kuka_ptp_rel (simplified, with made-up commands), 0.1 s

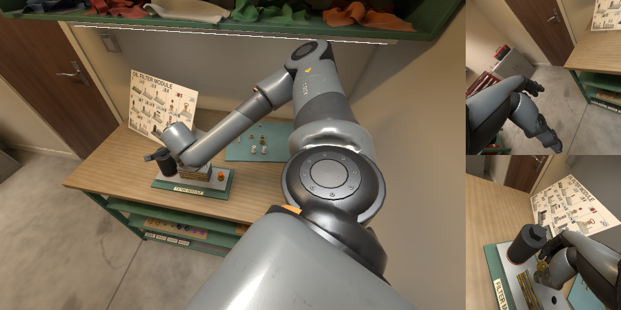R joints 78 81 -105 129 35 -65 111, 537 -244 120, 0 0 -100, 91 -41 0, 25, tips 17 26 123, 25 67 125, 6 68 125, -13 40 63. L joints 20 47 -7 128 39 -97 36, 542 272 254, 0 0 -100, -100 0 0, 96, tips 17 13 122, 29 -106 123, 6 -107 125, -18 -107 121. Torso joints 731. Base. Head -48 48. Camera 103 -59 624, 45 -50 -74, -74 -67 0

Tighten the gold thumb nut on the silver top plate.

; hold
